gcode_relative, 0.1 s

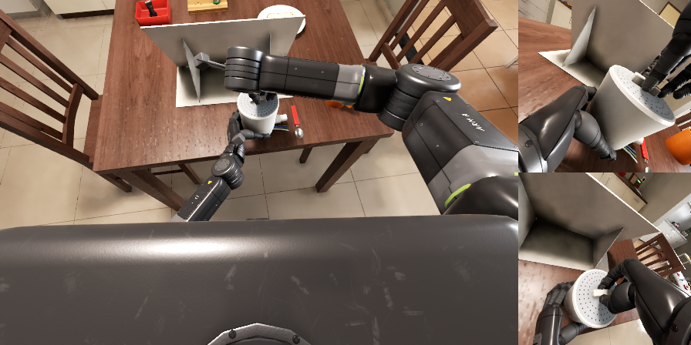R 475 -7 152, 1 0 -100, 93 -36 1, 8, tips 8 35 124, 21 54 125, 5 62 126, -14 56 122, -27 52 109. L 471 -3 40, 59 -72 -36, -77 -64 1, 96, tips 3 11 121, 23 -102 123, 4 -100 125, -13 -119 114, -28 -115 94. Base. Camera 51 -1 656, 37 -1 -93, -3 -100 0

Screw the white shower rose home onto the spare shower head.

T1 G91 G1 X0.0 Y0.0 Z0.0 A0.0 B0.0 C0.0 S0.0
T1 M100 (thumb) 0.7 0.9 0.1
T1 M100 (middle) 0.2 -2.8 -1.1
T2 G91 G1 X0.0 Y0.0 Z0.0 A0.0 B0.0 C0.0 S81.8
